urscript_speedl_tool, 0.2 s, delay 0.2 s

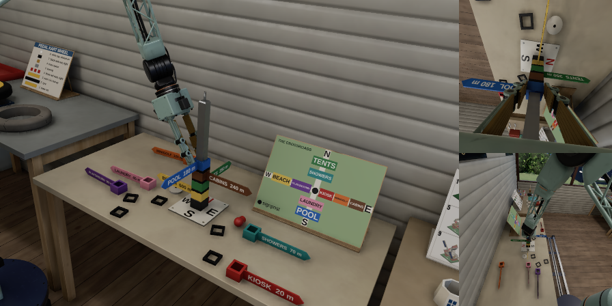R -79 621 1222, 44 86 -27, 53 0 85, 47. Camera 839, 4 44 90, 100 -8 0

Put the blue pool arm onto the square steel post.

speedl(in_tool([0.000, -0.001, 0.002, 0.00, 0.00, 0.00]), a=5)
rq_move(160)
